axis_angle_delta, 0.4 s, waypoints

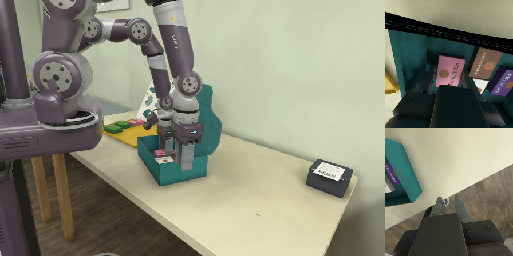R 330 -272 150, 0 0 -100, 0 -100 0, 30. L 411 68 26, 0 0 -100, 1 -100 0, 63. Base. Camera 64 -799 451, 46 83 -32, 88 -46 5

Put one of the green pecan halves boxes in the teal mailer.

right position: 0.0 0.0 0.0
left position: -0.1 0.0 0.9
base: 0.0 0.0 0.0
